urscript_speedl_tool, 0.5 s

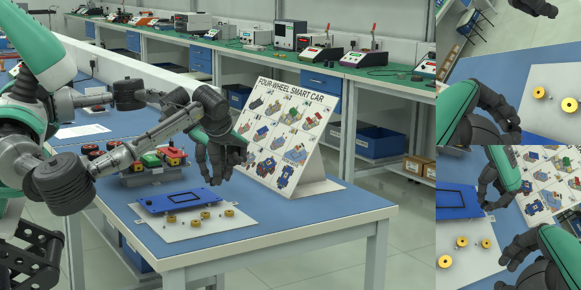R 4 446 1325, 0 100 0, 34 0 94, 19, tips 15 30 124, 24 64 125, 7 64 125, -10 40 66, -21 40 59. L -20 506 1494, 0 100 0, -94 0 34, 5, tips 15 -37 124, 24 -57 126, 6 -56 125, -10 -40 58, -21 -40 53. Base. Camera 583, 0 27 96, 100 1 0

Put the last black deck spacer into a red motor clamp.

speedl(in_tool([0.000, 0.000, 0.000, 0.00, 0.00, 0.00]), a=5) # right
rq_move(205) # right
set_thumb([0.000, 0.000, 0.000]) # right
set_index([0.000, 0.000, 0.000]) # right
set_middle([0.000, 0.000, 0.000]) # right
set_ring([0.000, 0.000, 0.000]) # right
set_little([0.000, 0.000, 0.000]) # right
speedl(in_tool([-0.202, 0.172, -0.089, 0.00, 0.00, 0.00]), a=5) # left
rq_move(255) # left
set_thumb([0.000, -0.010, -0.005]) # left
set_index([0.001, 0.002, -0.001]) # left
set_middle([-0.001, 0.004, -0.002]) # left
set_ring([0.000, -0.002, -0.002]) # left
set_little([-0.001, -0.003, -0.002]) # left
set_base([0.000, 0.000, 0.000])
